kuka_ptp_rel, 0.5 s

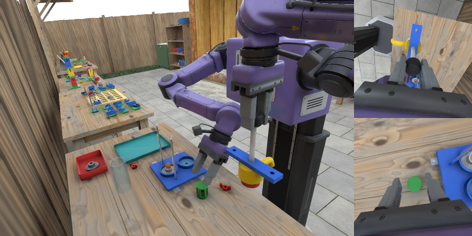R joints 72 8 79 113 -109 -112 -43, 389 82 85, 56 7 -83, 13 -99 0, 52. L joints 141 72 68 135 77 122 118, 329 236 326, 0 0 -100, 99 14 0, 31. Torso joints 714. Base. Camera 616 547 525, -30 -86 -41, -92 37 -10

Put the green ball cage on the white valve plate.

R: PTP_REL {A1 -2.67, A2 -0.42, A3 -3.43, A4 -3.13, A5 -6.00, A6 4.58, A7 -1.26}
L: GRIP(0.0)
